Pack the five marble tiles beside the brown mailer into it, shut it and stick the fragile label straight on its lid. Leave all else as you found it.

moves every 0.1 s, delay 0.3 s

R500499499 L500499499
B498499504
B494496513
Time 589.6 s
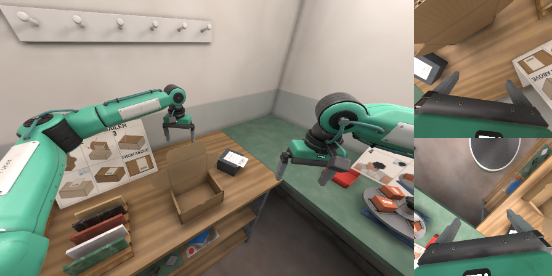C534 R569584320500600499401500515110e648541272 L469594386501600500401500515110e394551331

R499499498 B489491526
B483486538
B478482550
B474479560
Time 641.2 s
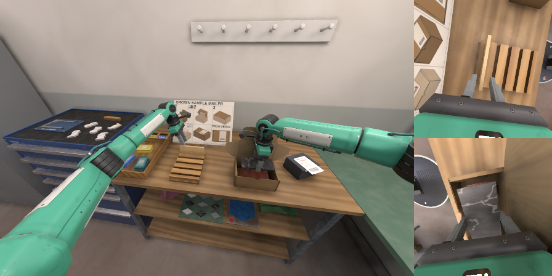C534 R561621373500600500514500599075e622550304 L467620417534594495487500401030e411585335

R500527499 L501516498
R500535499 L501520499
R500534499 L500520499
R500526498 L500518498e504504500
R500515498 L500516498
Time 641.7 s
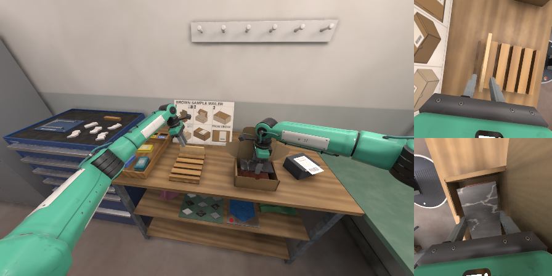C534 R561627374500600500514500599075e622553305 L467624417534594495486500401030e411586335

R500505499 L499509498
hold
R500499499 L500498499
R500498498500500500510 L501498499500500500470
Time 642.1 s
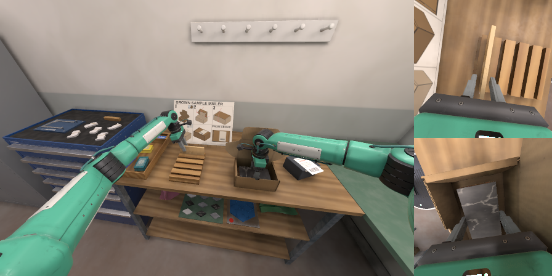C534 R561639373500600500514500599075e621559305 L467632417534594495487500401030e411589334

R500498498500500500509
R500499499
hold
hold
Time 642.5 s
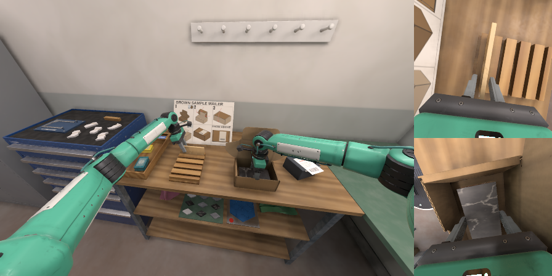C534 R561640373500600500514500599085e621560306 L467633417534594495486500401018e412590334

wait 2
R500487499 L500483498501500500500
R500474499 L501467498504500499500
R500464498 L503461497510500498500
R499461497500500500503 L504467495515500497500
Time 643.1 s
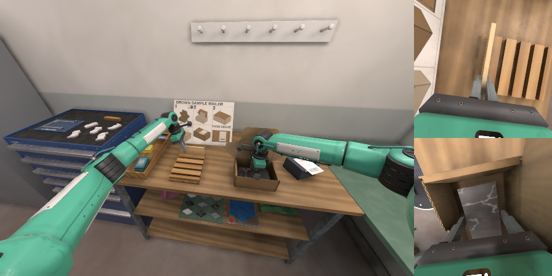C534 R561639373500600500514500599084e621560306 L467633417534594495486500401009e412590334

R494462494499500500500 L506473492517500497500
R487464492497500500500e492481503 L509478488517500497500
R481467489495500500500e488483506 L513483482518501497500e475509486
R478468486494500501506 L516487476518501497500e475510484
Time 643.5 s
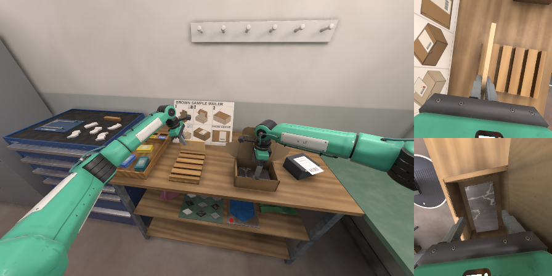C534 R560625373500600500514500599087e622554304 L469619416535593511487516402009e405588332

R477469485494500501500 L518490471518500497500e477511483
R477470485494500501500 L520492468517500496500
R473474489494500501500 L520492466517501496500
R468479493494500501500 L520492466518501497500
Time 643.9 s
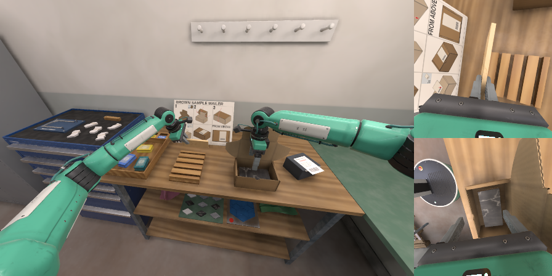C534 R552611368499600493514507599093e619546305 L475613408538586534487542410009e393591325

R465487499493500501500 L520493467518501497500
R463493503493500501503 L521492467518500497500
R462498506493500501500 L521492467517500497500
R462498507493499501500 L521491466517501497500
